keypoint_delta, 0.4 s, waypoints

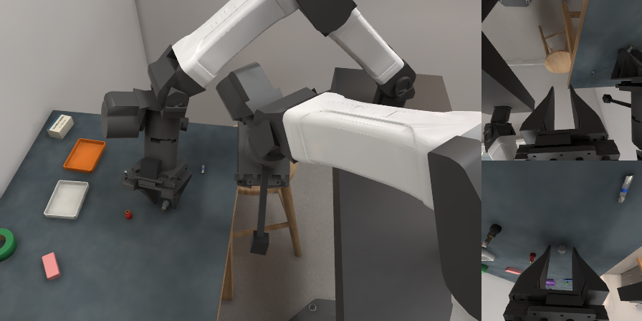R -135 659 460, -12 88 -46, 97 1 -24, 38. L 35 561 424, -2 83 55, -100 -2 0, 27. Camera 673, 1 76 65, 100 -1 0

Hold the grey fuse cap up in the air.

R501500499536501490463500509 L500500500500500500500500500
